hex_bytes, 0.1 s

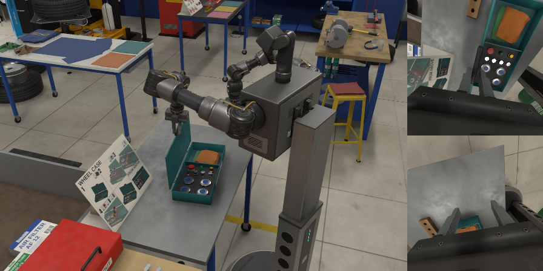R 162 1152 1970, 0 100 -1, 95 0 -31, 70. L -152 1043 1654, -6 100 3, 98 6 -20, 17. Base. Camera 2168, -1 54 84, 100 2 0

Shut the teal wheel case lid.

8008008008008008005D27FC84F7FC8198037FDD86800800800
